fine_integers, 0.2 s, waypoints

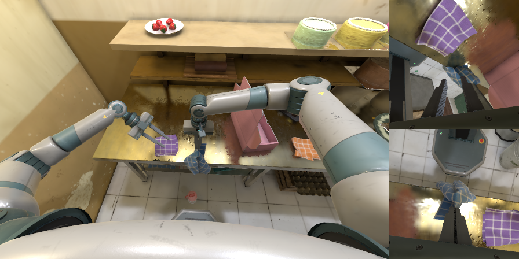R 485 7 116, -11 0 -99, -2 100 1, 2. L 492 175 133, -17 -71 -69, 85 -46 26, 34. Base. Head 3 54. Camera 129 5 762, 58 3 -81, 5 -100 0
48492,705,11577,295,-30340,-71,187,49196,17532,13349,21618,11368,-6998,3380,0,0,0,499,9482

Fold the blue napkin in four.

53758,792,10079,268,-30519,2,13,49185,16617,13294,22594,10407,-5275,3380,-73,-9,1,496,9482
